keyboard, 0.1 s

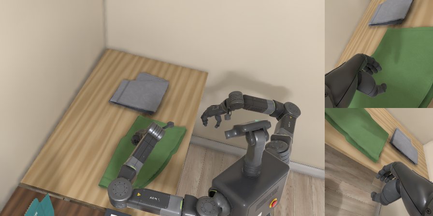R 373 1339 1145, 10 99 -5, -93 11 34, 40, tips 15 20 124, 21 74 125, 4 75 125, -13 77 122, -28 79 109. L 30 1338 984, 7 99 -9, 58 -11 -81, 39, tips 15 -21 124, 21 -74 125, 4 -75 125, -12 -77 122, -28 -78 109. Base. Camera 1424, 6 73 68, 100 -9 0

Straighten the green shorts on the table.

R> a7 r1 q3 z4 L> a2 r1 w10 e2 z5
